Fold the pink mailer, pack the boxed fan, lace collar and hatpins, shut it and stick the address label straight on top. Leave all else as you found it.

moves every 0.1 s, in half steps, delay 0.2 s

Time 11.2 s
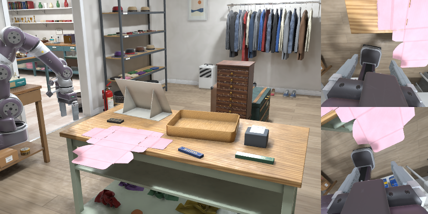C517 R385626615501600500577500436094e342523587 L358629684499600500577501436094e303537660

B511533458
B514541449
B517549439
B520554432
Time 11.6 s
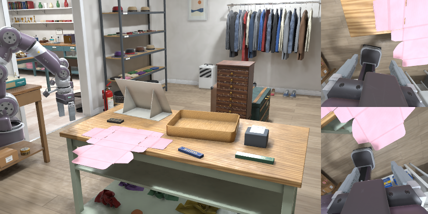C517 R381626615500600500572500430094e336523590 L360628686499600500571501430094e303537666

B522559425
B524562420
B524565418
B524564419
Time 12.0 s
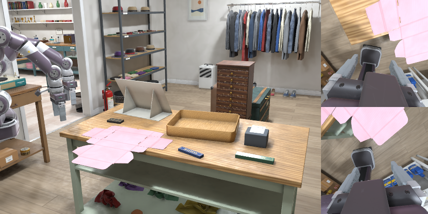C517 R370626616501600500555500416094e323523601 L365628690499600500554501416094e305537681

B524565418
B523561423
B522558427
B519552433
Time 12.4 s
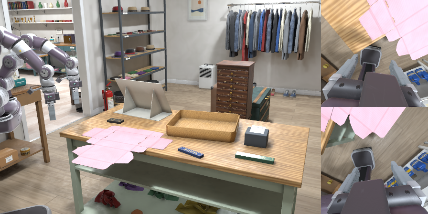C517 R361626621501600500536500407094e309523617 L370628694499600500536501407094e311537699

B516547441
B514540449
B511532459
B508522472
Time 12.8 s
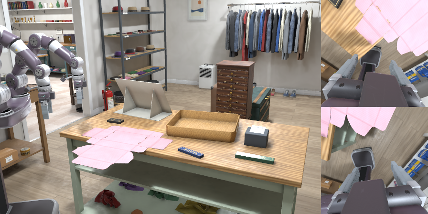C517 R352626627500600500515500401094e302523632 L377629696499600501515501401094e319537713

B504514484
hold
hold
hold
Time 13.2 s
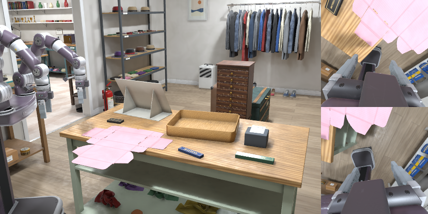C517 R350626629500600499508499400094e299523640 L380629697499600500507501400094e324537719

hold
hold
hold
hold
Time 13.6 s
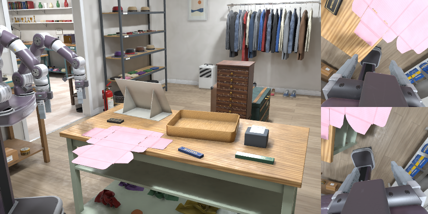C517 R349626629500600500508500400094e299523640 L380629696499600501507501400094e324537719

hold
hold
hold
L519516538500508494493
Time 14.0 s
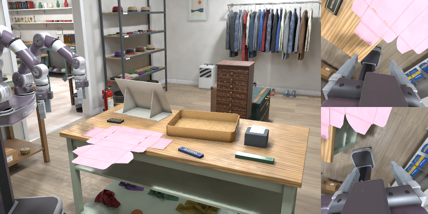C517 R349626629500600500508500400094e299523640 L380628696499600501508501400094e324537719

L539534577499516489500
L549544596497520487500
L551544597497520487500
L547542594498520485500
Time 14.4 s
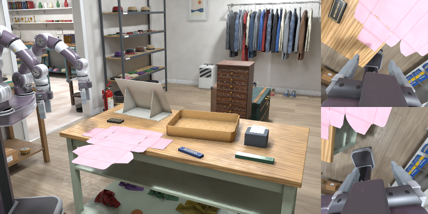C517 R349626629500600500508500400094e299523640 L385633706503600500500500400087e326538722

L547542594498520485500
L549542596500520485500
L549542594500520485500
L551542595500520484500
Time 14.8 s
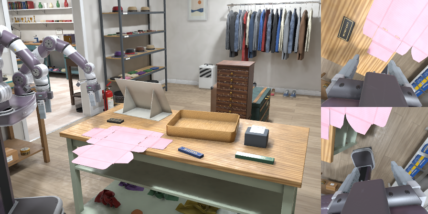C517 R349626629500600500508500400094e299523640 L396643725512599496486497401087e333542731

L549542594500518484500
L547542594498518485500
L547546594498520485500
L543556586500518485500
